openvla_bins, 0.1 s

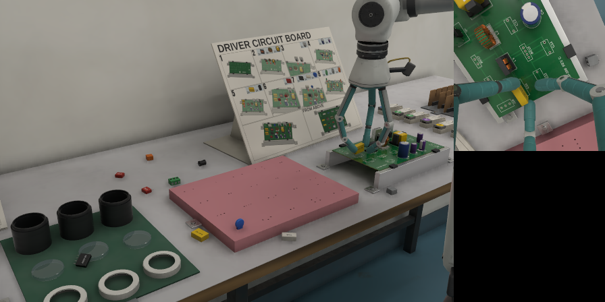R 300 -10 1044, 5 89 44, -43 42 -80, 24, tips 0 -20 199, 13 7 198, -17 10 200. Base. Camera 457, 0 -92 -38

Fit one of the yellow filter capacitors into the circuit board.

128 129 128 128 128 128 12 128 128 128 128 128 128 128 128 128 128 128 128
